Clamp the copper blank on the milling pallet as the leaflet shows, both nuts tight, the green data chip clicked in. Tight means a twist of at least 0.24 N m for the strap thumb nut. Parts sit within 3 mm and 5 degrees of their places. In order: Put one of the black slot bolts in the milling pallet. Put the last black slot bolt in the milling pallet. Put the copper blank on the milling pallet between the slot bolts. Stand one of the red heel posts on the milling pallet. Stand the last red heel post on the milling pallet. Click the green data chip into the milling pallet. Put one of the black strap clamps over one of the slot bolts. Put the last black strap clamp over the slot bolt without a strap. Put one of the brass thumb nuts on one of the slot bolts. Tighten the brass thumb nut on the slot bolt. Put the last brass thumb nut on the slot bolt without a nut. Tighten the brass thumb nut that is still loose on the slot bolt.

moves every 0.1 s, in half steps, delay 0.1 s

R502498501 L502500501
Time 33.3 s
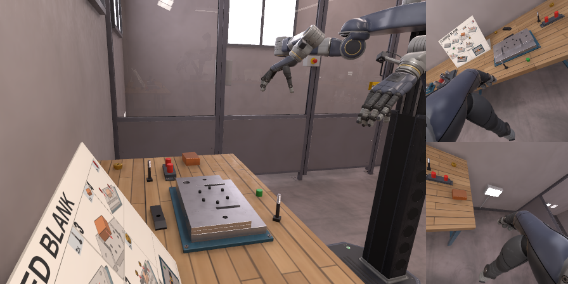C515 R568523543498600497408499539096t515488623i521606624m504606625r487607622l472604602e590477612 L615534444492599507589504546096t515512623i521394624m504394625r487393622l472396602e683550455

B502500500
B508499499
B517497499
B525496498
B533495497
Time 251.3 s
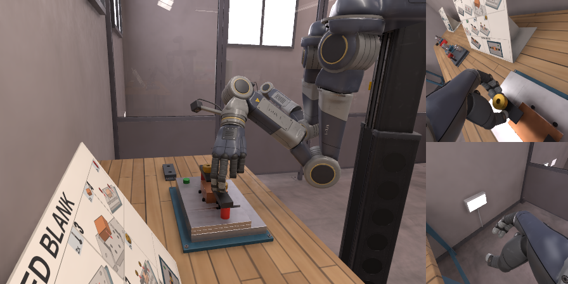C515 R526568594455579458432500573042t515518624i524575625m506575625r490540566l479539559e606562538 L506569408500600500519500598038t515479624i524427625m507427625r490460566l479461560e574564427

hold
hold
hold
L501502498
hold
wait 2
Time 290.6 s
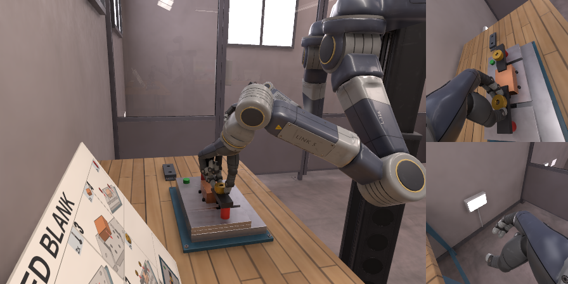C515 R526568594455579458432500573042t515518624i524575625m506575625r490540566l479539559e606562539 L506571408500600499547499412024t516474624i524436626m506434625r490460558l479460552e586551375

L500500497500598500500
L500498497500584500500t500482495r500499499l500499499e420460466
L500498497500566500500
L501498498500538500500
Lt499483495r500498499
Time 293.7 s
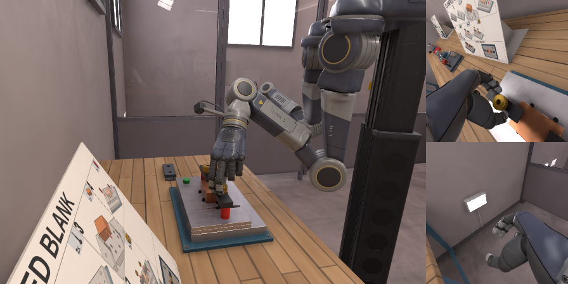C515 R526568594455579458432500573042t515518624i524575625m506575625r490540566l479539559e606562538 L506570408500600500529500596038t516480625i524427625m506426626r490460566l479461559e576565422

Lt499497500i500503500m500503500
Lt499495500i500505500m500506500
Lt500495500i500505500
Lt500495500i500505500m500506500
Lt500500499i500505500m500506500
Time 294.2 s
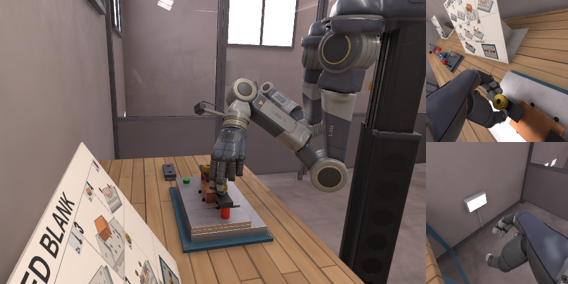C515 R526568594455579458432500573042t515518624i524575625m506575625r490540566l479539559e606562538 L506570408500600500529500596030t515476625i524431625m506431626r490460566l479461559e576565422

Li500506500m500501500
Lt501489498i499504499m500504498
Lt502475494i498508497m499509496r500500497l500499498
Lt504465488i497513495m499514494l501500497
L501500498500512500500i498515495m499515494r500500497l501500497
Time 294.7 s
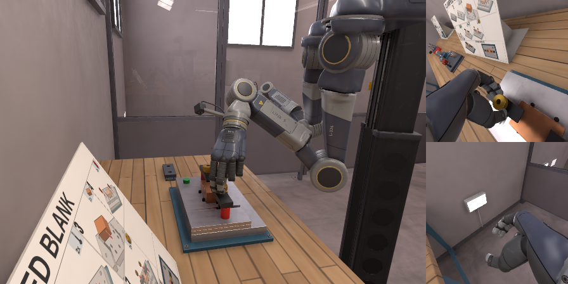C515 R526568594455579458432500573042t515518624i524575625m506575625r490540566l479539559e606562538 L506570408500600500529500596025t515473624i524434625m506434625r490460564l479461558e576565422

L501500498500526500500i498517494m500516493r500500497l501500497
L501500498500538500500t503468488r500500497
L501500498500544500500t502474491i498515496m500513495r500500497l500500498
L501500498502546501500t501477493i498512497m499511496r500500497l500500498
L501500498502548501500l500500498
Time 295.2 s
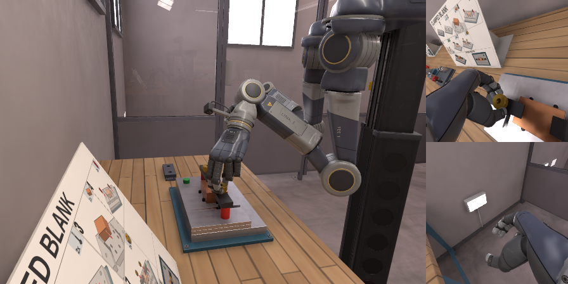C515 R527568594455579458432500573042t515518624i524575625m506575625r490540566l479539559e606562538 L506570408500600499553500585024t515473624i524434625m507435625r490460560l479461555e582565415

L501500498500548500500r500499498l500499498e534492450
L501500498500548500500
L501500498500548500500i499513496l500499499
L501500498500548500500r499499499l500499499
L501500498502548501500
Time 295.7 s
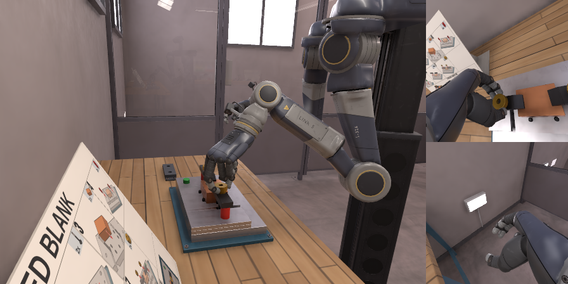C515 R526568594455579458432500573042t515518624i524575625m506575625r490540566l479539559e606562539 L506570408500600500585500553024t515473624i524434626m506435625r491459557l479460552e591562403

L501500498502548501500i498512496r499499499l500499499e527486470
L501500498500546500500
L501500498500546500500
L501500498500548500500r500498499
L501500498500548500500e504494488
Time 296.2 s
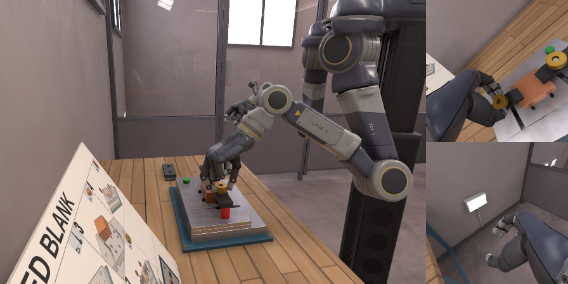C515 R526568594455579458432500573042t515518624i524575625m506575625r490540566l479539559e606563539 L506570407501600500600499506024t516473625i524434625m506435625r490458556l478459551e597560397

L501500498502548501500t500475492i498513496
L501500498502548501500
L501500498500548500500t499475491
L500500500500548500500t499472490i498515495m500512495
L502500501500550500500t499469488i498517494m500513494e480492463
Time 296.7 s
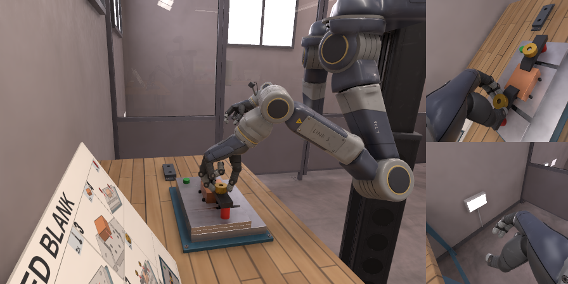C515 R526568594455579458432500573042t515518624i524575625m506575625r490540566l479539559e606562538 L506570407500600500594500466024t517473624i524434625m506436625r490457556l478459551e594559395

L503500500500548500500t499468487m500514494
L501500498500540500500
L501500498502530501500t498468487
L502498501502518501500
L502498501
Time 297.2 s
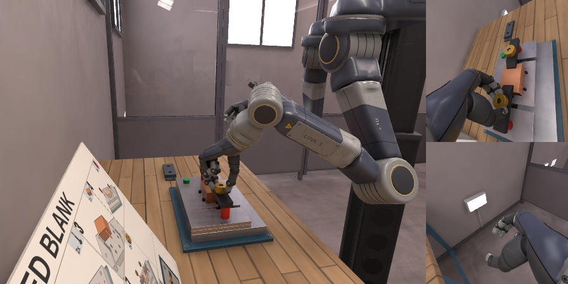C515 R526568594455579458432500573042t515518624i524575625m506575625r490540566l479539559e606562538 L506570407500600500573500432023t518472624i524434625m506436625r490457556l478459551e589556384

hold
Lt496469487i497518494m500513494
hold
L502500501500510500500
L500500500500524500500
L501498498500534500500
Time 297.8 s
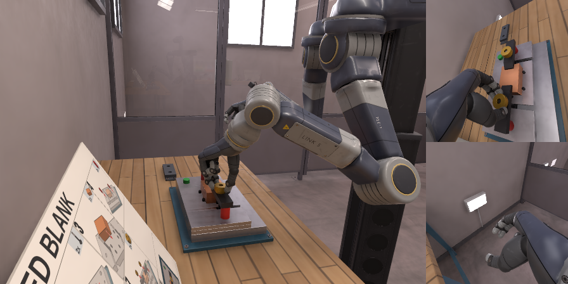C515 R526568594455579458432500573042t515518624i524575625m506575625r490540566l479539559e606562538 L506570407500600500569500427023t517473624i523434625m505436625r490457556l478459551e589555383

L503498500500540500500
L502500501500544500500t495469488i498518494m500513495
L502498501500544500500
L503498500500536500500
L503500500500528500500
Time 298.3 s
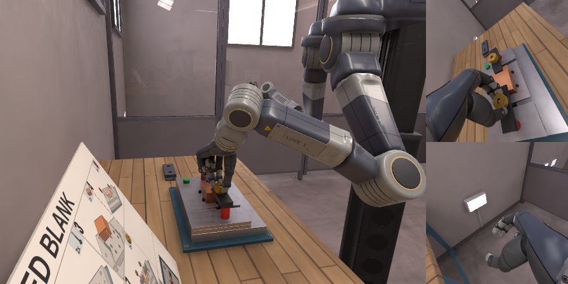C515 R526568594455579458432500573042t515518624i524575625m506575625r490540566l479539559e606562538 L505570407500600500535500406023t517472624i524434625m505436625r490457556l478459551e580548370

L503498500499516502500
L503498500500506500500
hold
L503500500500502500500t494469487
hold
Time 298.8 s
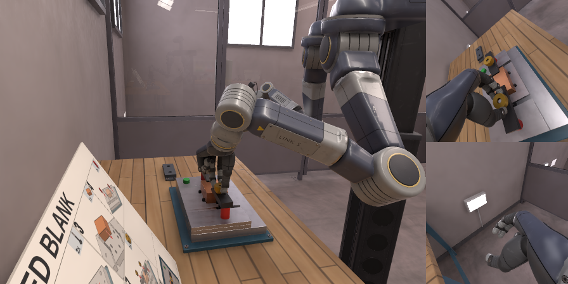C515 R526568594455579458432500573042t515518624i524575625m506575625r490540566l479539559e606562538 L505570407500600500528500404023t517472624i524434625m505436625r490457556l478459551e579547369

hold
L503498500500510500500
L503498500500522500500
L502500501500532500500e472488484
L503500500500536500500
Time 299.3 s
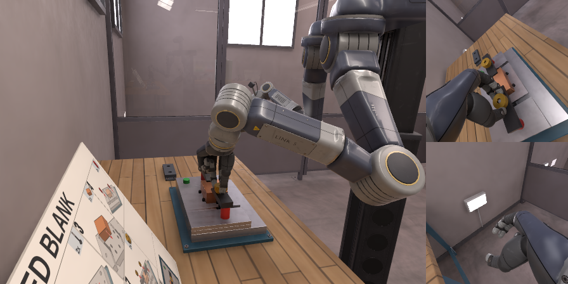C515 R526568594455579458432500573042t515518624i524575625m506575625r490540566l479539559e606562538 L505571407500600500515500401022t515472624i524434625m505436625r490457556l478459551e576546367

L503498500500538500500
L503498500500538500500
L503498500500534500500e470466470
L503500500500526500500
L503500500500514500500
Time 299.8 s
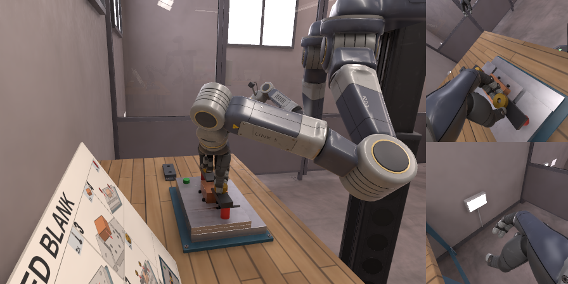C515 R526568594455579458432500573042t515518624i524575625m506575625r490540566l479539559e606562538 L505571408500600500485500401022t515472624i524433625m505436625r490457556l478459551e568539361

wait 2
Lt496481494i498511497m501508497
Lt499497500i500502500m500501500
Lt500501500i500499500m500499500
Lt500502500i500498500m500497500
Lt499503500i500497500m500496500
Lt499506500i500494500m500493500r500501501l500501501
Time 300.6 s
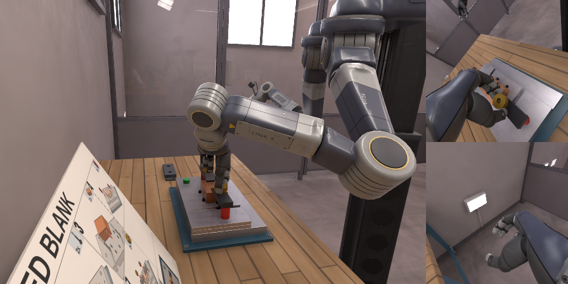C515 R526568594455579458432500573042t515518624i524575625m506575625r490540566l479539559e606562538 L506571408500600500483500401029t515475624i524431626m505433625r490457556l478459551e567539361

Lt500507500i500493500m501490500r500501502
Li500496500m501493500r500502506l500501504
Lt500502500m501497500r500501504
Lr500501507l501501506
Lr500501505
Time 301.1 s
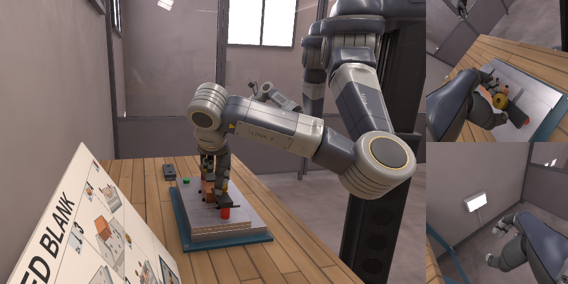C515 R526568594455579458432500573042t515518624i524575625m506575625r490540566l479539559e606562538 L506571408500600500483500401042t515482624i524425626m506424626r490459561l478460555e567539361

Lr500501504l501501504
hold
Lr500500501
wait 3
L502498501
L502496501
hold
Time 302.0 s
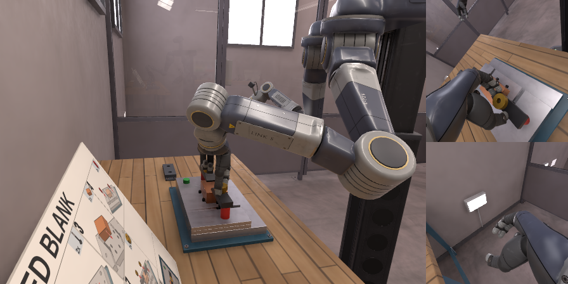C515 R526568594455579458432500573042t515518624i524575625m506575625r490540566l479539559e606562538 L505570408500600500483500401042t515482624i524425626m506424626r490460566l479461559e567539361

L503498500
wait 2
L503484500
L503466500
L511456498498492496500
L521458495498482489500
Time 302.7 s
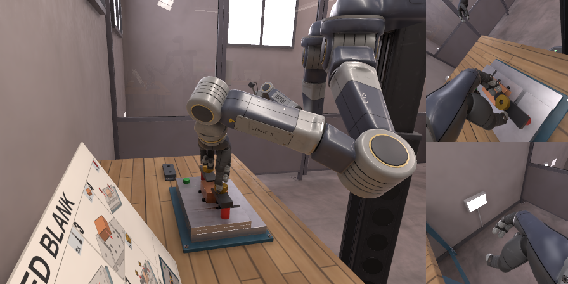C515 R526568594455579458432500573042t515518624i524575625m506575625r490540566l479539559e606562538 L506567408500600500483500401042t515482624i524425626m506424626r490460566l479461559e566537360

L529458491499474484500
L532460491500472483500
L533462489500470483500
L533462489502470484500
L534464490503470482500
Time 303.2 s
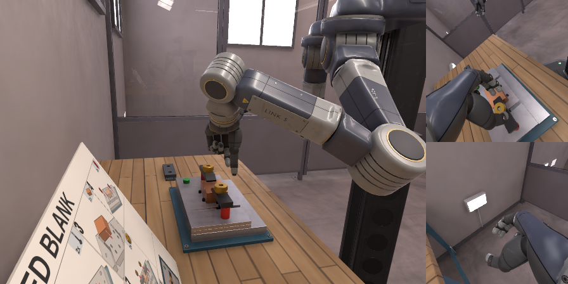C515 R526568594455579458432500573042t515518624i524575625m506575625r490540566l479539559e606562538 L513555406513599501506500400042t515482624i524425626m506424626r490460566l479461559e571535357

L535466489503470482500
L537472487503470482500
L538476488506470482500
L541480488507470483500
L543486485507470483500
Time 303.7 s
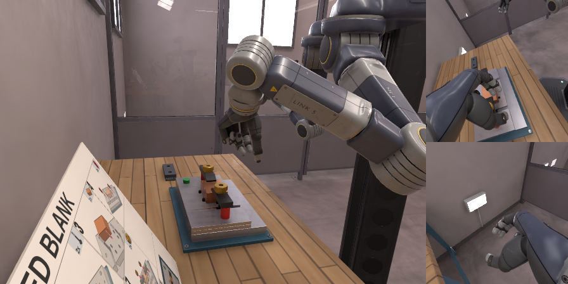C515 R526568594455579458432500573042t515518624i524575625m506575625r490540566l479539559e606562538 L523547403528595510535500406042t515482624i524425626m506424626r490460566l479461559e580534357

L547494483509470484500
L550500482508472486500e569506521
L549504484509472484500e577496520
L549506484511470485500e575498530
L548508486511472488500e569506541
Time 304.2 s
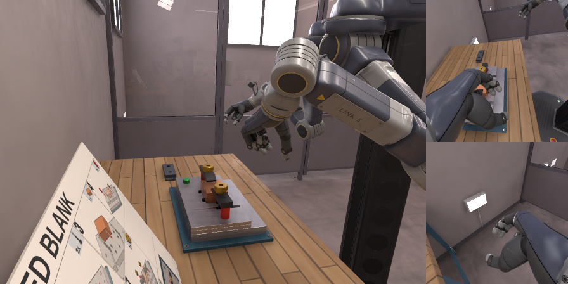C515 R526568594455579458432500573042t515518624i524575625m506575625r490540566l479539559e606562539 L536545399536589527560500420042t515482624i524425626m506424626r490460566l479461559e598536362

L545508486510476490500e562502538
L535508489509480492500e551492528
L527506490506484492500e542488521
L515504493504492495500e523492512
Le508496503
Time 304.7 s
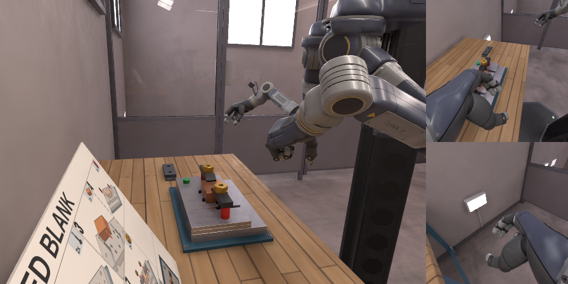C515 R527568594455579458432500573042t515518624i524575625m506575625r490540566l479539559e606562539 L546547396537583543576500435042t515482624i524425626m506424626r490460566l479461559e614535371

L501500498500500500500
hold
L502500501t500502500i500498500m500498500
L509502512t500510500i500490500m500490500
L517506525t500515500i500485500m500485500
